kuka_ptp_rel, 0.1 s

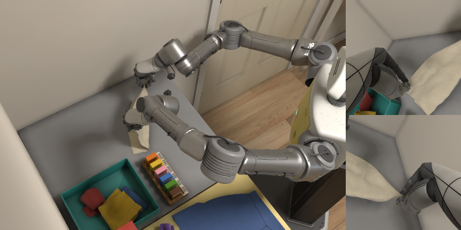R joints 73 29 -52 92 47 -87 54, 745 -13 142, -1 0 -100, 97 23 -1, 0, tips 18 44 133, 18 60 134, 7 48 68, -11 47 60. L joints 114 55 -117 87 -93 46 -115, 718 187 143, 0 0 -100, -99 -10 0, 0, tips 18 -44 133, 18 -58 134, 7 -48 68, -11 -46 60. Torso joints 576. Base. Camera 452 919 1504, 9 -52 -85, -96 -26 6

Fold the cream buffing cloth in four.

R: PTP_REL {A1 0.07, A2 0.94, A3 0.83, A4 1.76, A5 0.80, A6 -1.03, A7 -0.04}
L: PTP_REL {A1 1.34, A2 0.35, A3 0.19, A4 1.59, A5 -0.02, A6 1.22, A7 1.42}
